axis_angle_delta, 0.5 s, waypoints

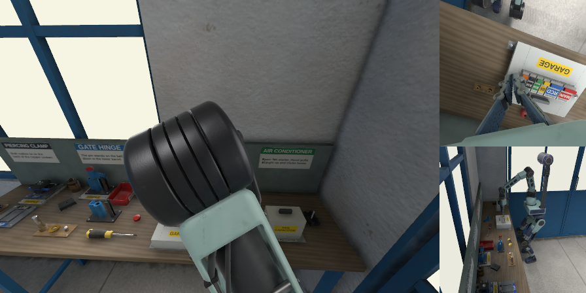R 441 186 960, -1 0 -100, -51 86 0, 5. Base. Camera 12 134 1504, 88 -2 -47, -2 -100 0

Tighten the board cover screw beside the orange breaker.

position: 0.1 -0.2 0.7; rotation: 0.01 -0.01 1.00 46.4; gripper: 1.7
base: 0.0 0.0 0.0
